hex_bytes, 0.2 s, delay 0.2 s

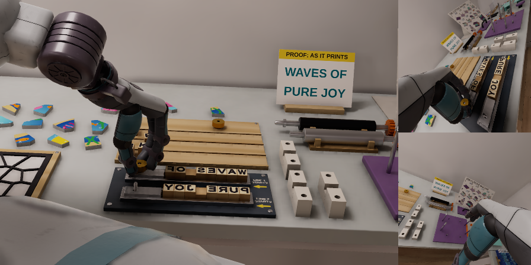R 384 189 651, 0 100 0, 37 0 93, 119, tips 21 -14 152, 30 130 154, 6 130 155. L -80 458 801, -1 100 1, -63 0 -78, 16, tips 22 -37 153, 34 -72 154, 9 -75 154. Camera 502, 2 45 90, 100 -5 0

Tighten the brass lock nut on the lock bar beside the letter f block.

8008008008008008000008008008008008008008008008008028058028037F9ABCFC3800800800800800800800800800
